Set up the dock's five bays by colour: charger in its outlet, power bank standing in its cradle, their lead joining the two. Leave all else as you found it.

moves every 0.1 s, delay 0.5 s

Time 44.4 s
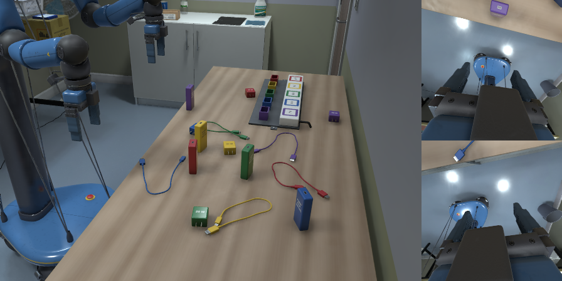C529 R415627493500600500478500402094e353579542 L450610613500600500479500402094e384577650

hold
B501500501
B503501504
B506502508
B508502512
B511503516
B514504519
B517505523
B519506527
B521507530
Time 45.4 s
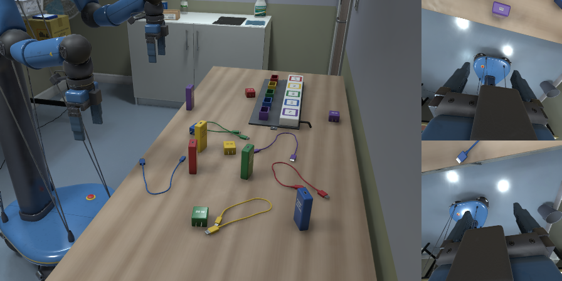C529 R418627494500600500480500402094e357579543 L451610615501600500480500402094e385577651

B523507533
B525507535
B528508538
B529509541
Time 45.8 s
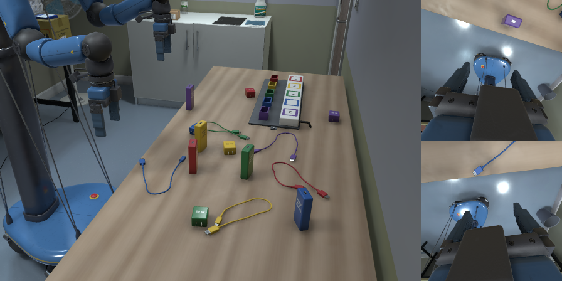C529 R431627500500600500485500401094e366579546 L457610622500600500486500401094e389577655

B531510544
B532511546
B533511547
B534511548
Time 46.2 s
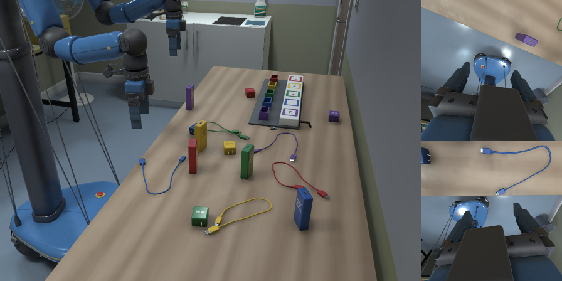C529 R453627513500600500495500400094e384579552 L467610637500600500496500400094e396577663

B535511549
B535511550
B536511551
B536512551
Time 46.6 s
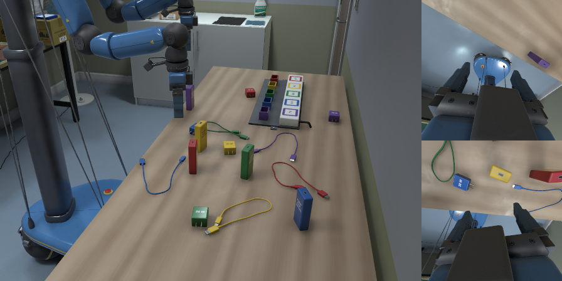C529 R480628534500600500509500400094e406579563 L478610659500600500509500400094e403577674

B536512551
B536512551
R499499501 B535511550
B534511549
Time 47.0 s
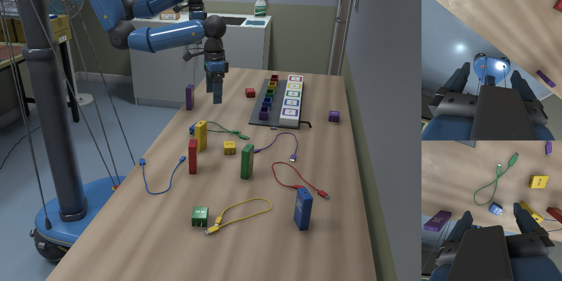C529 R508627562500600500524500403094e430579579 L486610685500600500524500403094e410577689

B533511547
B533510546
B531510544
B530509542
